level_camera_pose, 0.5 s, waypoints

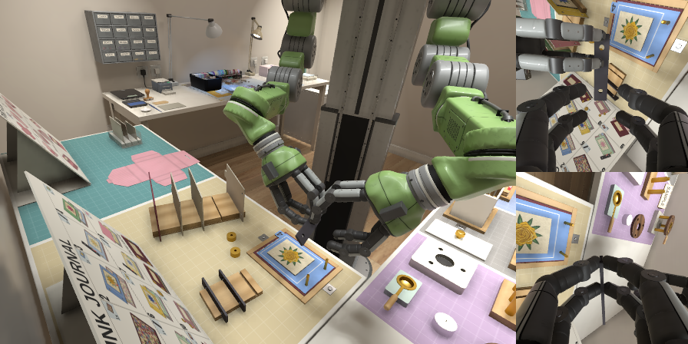R 125 351 451, 55 70 -45, 65 -70 -30, 0, tips 18 -8 146, 18 7 146, -18 7 146, -18 -7 146. L 138 314 377, -65 70 30, 58 71 -41, 36, tips 18 26 147, 18 -26 146, -18 -26 146, -18 26 147. Base. Camera 518, 2 49 87, 100 -5 0
R531588363555570455565430470000t500500500i500500500m500500500r500500500 L534579344435570530558571459036t500500500i500500500m500500500r500500500 B500500500

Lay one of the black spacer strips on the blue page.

R532587364555570455565430471000t500511495i500483491m500481490r500519490 L536578345435570530557571459035 B499500500
